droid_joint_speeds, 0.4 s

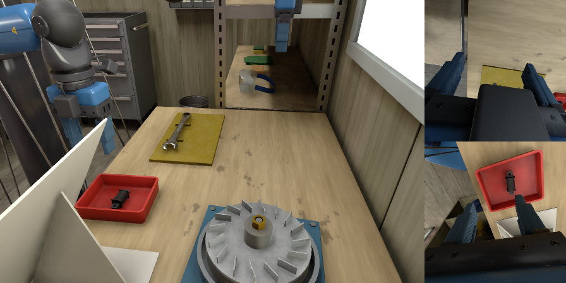R joints 14 -30 127 0 -97 80, 245 -258 142, 0 0 -100, 100 -8 0, 60. L joints -5 33 77 0 -109 5, 616 165 254, 0 0 -100, 0 -100 0, 94. Torso joints 830. Base. Camera 562 -695 424, -15 85 -50, 99 16 -2

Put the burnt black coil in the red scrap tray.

done
